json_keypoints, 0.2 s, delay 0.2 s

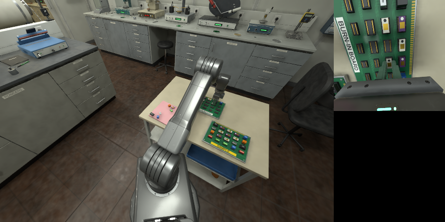R 579 -464 38, 0 0 -100, 79 -61 0, 14. Base. Camera -90 -10 737, 66 -6 -75, -9 -100 0
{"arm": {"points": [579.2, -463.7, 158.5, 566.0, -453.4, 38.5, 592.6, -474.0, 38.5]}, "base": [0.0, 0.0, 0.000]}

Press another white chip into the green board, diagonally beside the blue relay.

{"arm": {"points": [578.1, -462.7, 139.1, 570.3, -456.5, 19.1, 586.1, -468.8, 19.1]}, "base": [-0.1, -0.1, 0.000]}
